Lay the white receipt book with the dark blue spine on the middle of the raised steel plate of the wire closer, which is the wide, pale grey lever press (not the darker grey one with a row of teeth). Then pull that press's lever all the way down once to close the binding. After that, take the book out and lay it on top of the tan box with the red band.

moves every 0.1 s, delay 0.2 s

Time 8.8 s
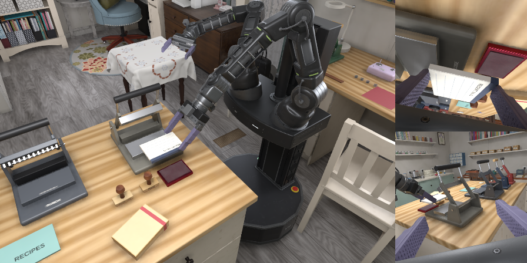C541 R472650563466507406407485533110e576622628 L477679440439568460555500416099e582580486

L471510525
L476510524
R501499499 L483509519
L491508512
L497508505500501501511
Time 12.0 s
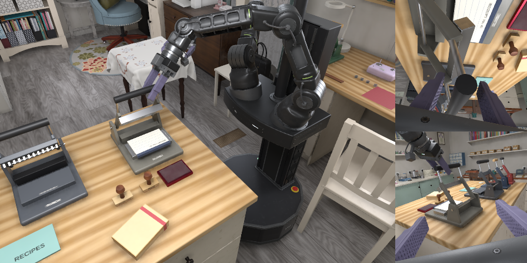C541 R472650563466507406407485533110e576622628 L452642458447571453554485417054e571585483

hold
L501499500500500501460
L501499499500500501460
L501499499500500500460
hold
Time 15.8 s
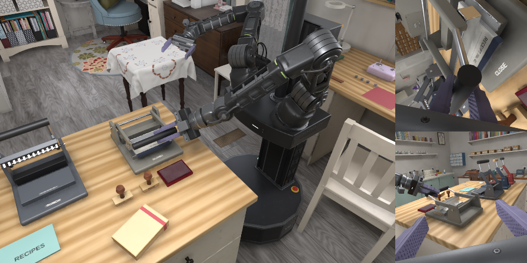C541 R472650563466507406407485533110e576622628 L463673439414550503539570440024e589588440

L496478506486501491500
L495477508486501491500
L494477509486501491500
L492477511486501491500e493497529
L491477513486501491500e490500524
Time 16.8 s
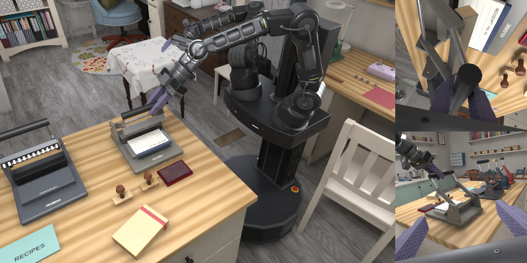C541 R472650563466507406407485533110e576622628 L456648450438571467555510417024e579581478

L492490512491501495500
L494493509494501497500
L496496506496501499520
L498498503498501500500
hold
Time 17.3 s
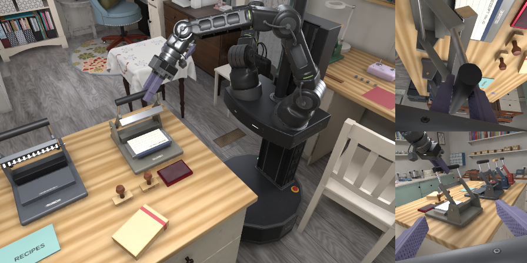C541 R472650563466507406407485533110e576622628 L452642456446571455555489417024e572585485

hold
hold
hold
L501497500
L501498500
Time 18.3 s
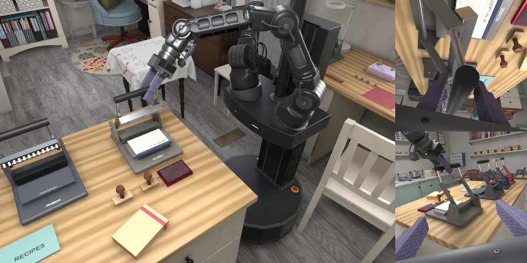C541 R472650563466507406407485533110e576622628 L452642458446571454554487417044e573584486

L535507521499500500540
L537513520500500500540
L535520516501499501540
L525531505503499502540
L515541494504500503540
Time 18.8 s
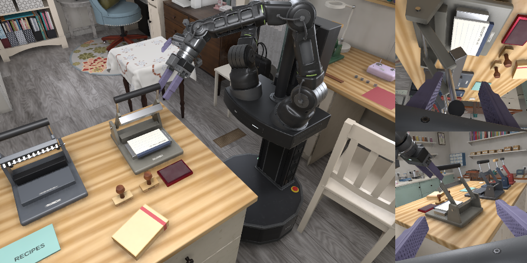C541 R472650563466507406407485533110e576622628 L468647468445570454554488417065e585579488

L510545488505500504532
L507544487505500505500
L500539487504500504500
L492533487502500502500
L488524489501500501500
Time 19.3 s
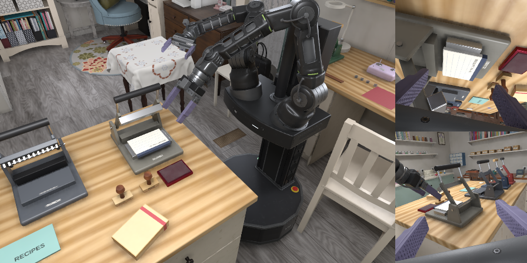C541 R472650563466507406407485533110e576622628 L474669464440569459555498416109e589579491

L489515493
L495507496
L499501499
hold
hold
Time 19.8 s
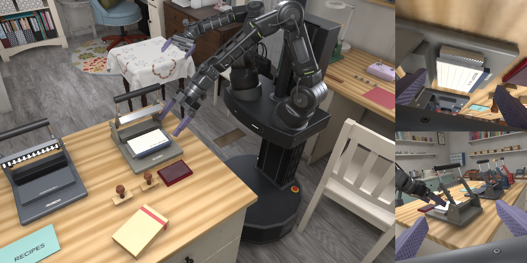C541 R472650563466507406407485533110e576622628 L469679460439568460555500416110e579584498

L493506494
L485512489
L485515488
L488514491
L492512494
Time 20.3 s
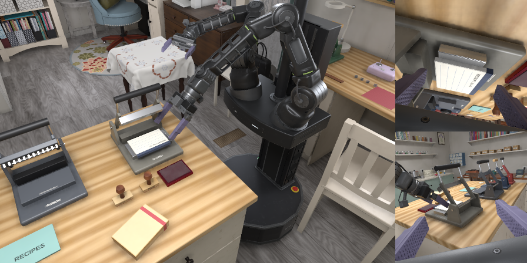C541 R472650563466507406407485533110e577622628 L465683458439568460555500416110e575586498

L495510496
L498506497
hold
hold
L501499500500500500460
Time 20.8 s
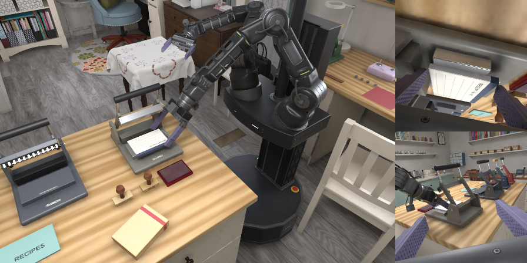C541 R472650563466507406407485533110e577622628 L462688455439568460555500416110e568590500

L501499499500500500460
L501499499500500500460
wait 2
L500500499500500500460
L500500499500500500490
L501500500500500500490
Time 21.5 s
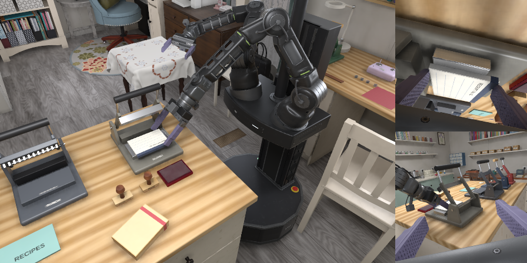C541 R472650563466507406407485533110e576622628 L462688455439568460555500416100e568590500

L501500500500500500490
hold
hold
L501500499
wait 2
L505492494
L511484487
L521481477
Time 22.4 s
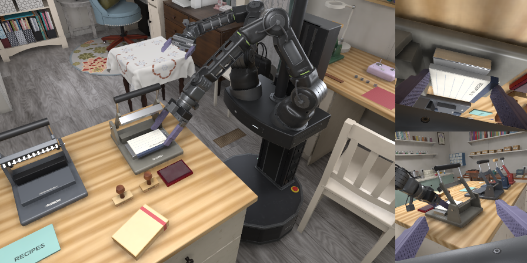C541 R472650563466507406407485533110e576622628 L462688455439569460555500416099e568590500

L529483467
L528480462500499500500
L521476458500497500500
L509477453500494500500
L498481450500493500500
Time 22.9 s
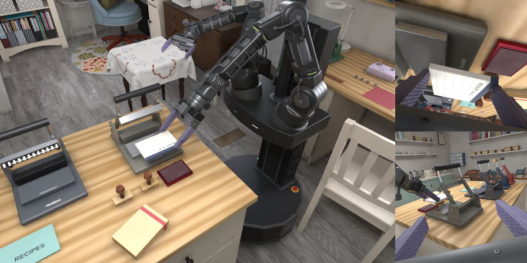C541 R472650563466507406407485533110e576622628 L474677440439568460555500417099e579582491

L493487447500492500500
L493493445500491501500
L493496444499491501500
L493498445499492501500
L493500445500492501500
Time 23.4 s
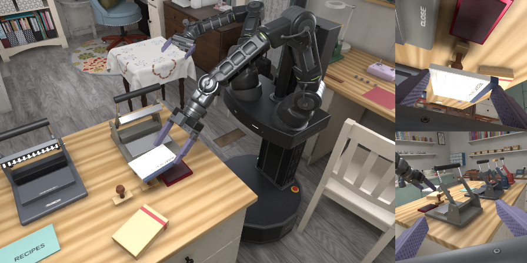C541 R472650563466507406407485533110e576622628 L472670408447569450568500427099e577583470

L493502446500492501500
L494506449500492501500
L495509454499493501500
L496510465499495500500
L497509477499497500500
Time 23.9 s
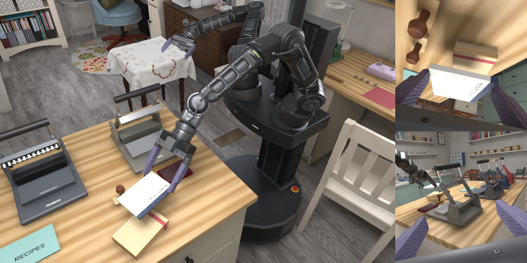C541 R472650563466507406407485533110e576622628 L469672382454569444578500437099e568590459

L499505489
hold
L501499500500500501500
hold
L501501500
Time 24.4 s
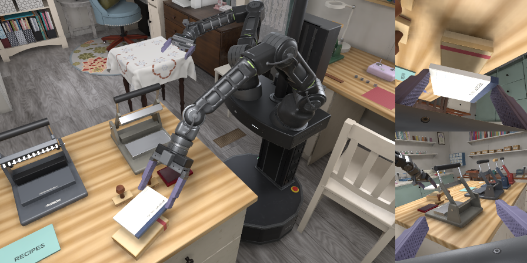C541 R472650563466507406407485533110e576622628 L467675373456568441580500440099e563595454

L498508497
L496516493
L494522490
L493523490
L496519493
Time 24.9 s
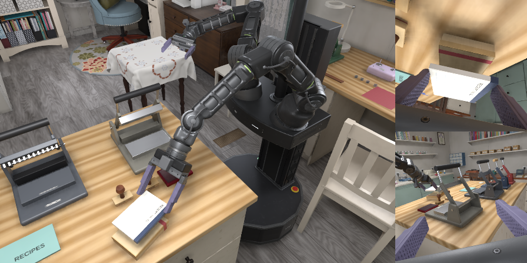C541 R472650563466507406407485533110e576622628 L466680371457568441580500440099e561598453

L498514496
L500511498
L501509499500500500511
hold
L501500500
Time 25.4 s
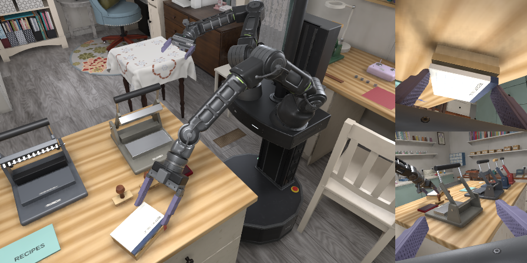C541 R472650563466507406407485533110e576622628 L464690368457568441580500440099e555605452

hold
hold
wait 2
L503489502
L505477505
L509466511
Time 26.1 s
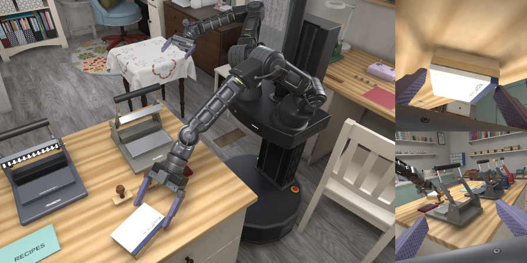C541 R472650563466507406407485533110e576622628 L464690368457568441580500440110e555604452

L513461515
L515461517
L515465517
L512472513
L508481509
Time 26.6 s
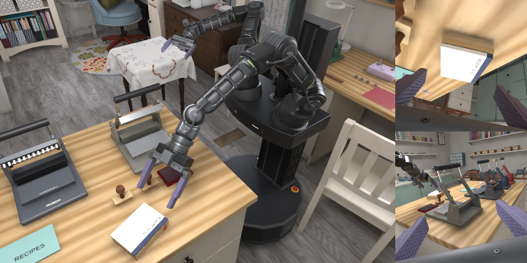C541 R472650563466507406407485533110e576622628 L469671376456568441580500440110e567591457

L504490504
hold
hold
hold
hold
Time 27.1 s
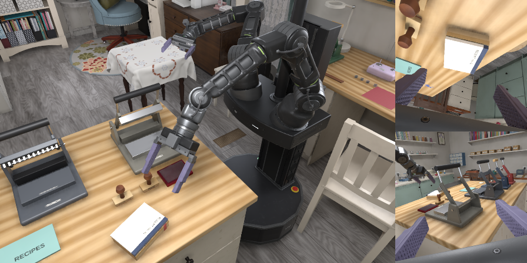C541 R472650563466507406407485533110e576622628 L472664379457568441580500440110e571589458

hold
hold
hold
hold
hold
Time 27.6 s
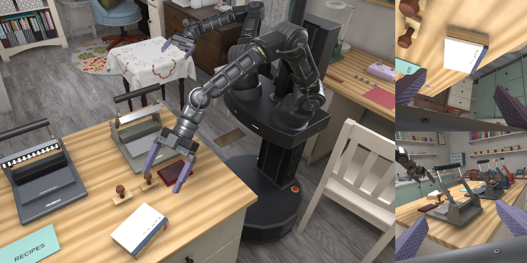C541 R472650563466507406407485533110e576622628 L472664379457568441580500440110e571589458

hold
hold
hold
hold
hold
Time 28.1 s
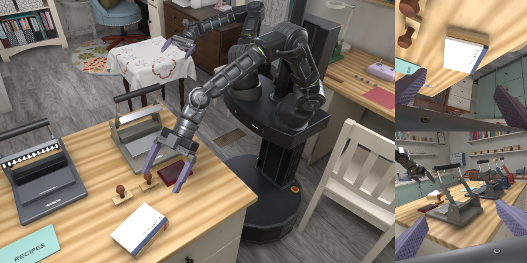C541 R472650563466507406407485533110e576622628 L472664379457568441580500440110e571589458

done
